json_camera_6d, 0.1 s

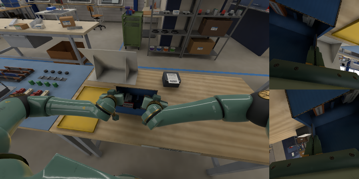R 113 46 566, 20 -26 94, -95 -27 12, 3. L -100 21 592, 10 -28 96, -99 2 11, 3. Base. Head 17 46. Camera 1427, 0 -70 -72
{"right": {"position": [0.113, 0.046, 0.566], "rotation": [-0.226, 0.924, 0.307, -0.954, -0.274, 0.124], "gripper": 0.003}, "left": {"position": [-0.100, 0.021, 0.592], "rotation": [0.048, 0.961, 0.273, -0.994, 0.019, 0.109], "gripper": 0.003}, "base": [0.000, 0.000, 0.000], "head": [0.289, 0.802]}

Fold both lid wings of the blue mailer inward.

{"right": {"position": [0.109, 0.068, 0.576], "rotation": [-0.184, 0.864, 0.468, -0.960, -0.259, 0.102], "gripper": 0.004}, "left": {"position": [-0.100, 0.046, 0.601], "rotation": [0.068, 0.898, 0.434, -0.991, 0.009, 0.137], "gripper": 0.004}, "base": [0.000, 0.000, 0.000], "head": [0.289, 0.802]}
